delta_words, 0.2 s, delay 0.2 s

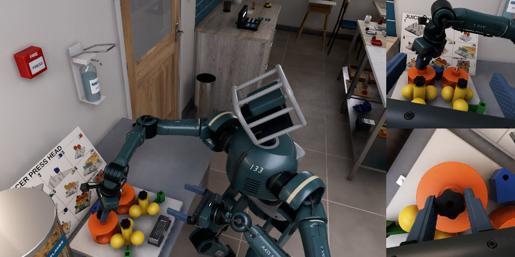R -301 939 652, -32 94 -15, -47 -1 88, 35. L -10 776 608, -90 7 44, 44 7 89, 110. Base. Camera 1078, 3 62 78, 100 -4 0

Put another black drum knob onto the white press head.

R down 2 tipaway 1 cw 30 tipleft 1 close 35 L right 0 B500500500
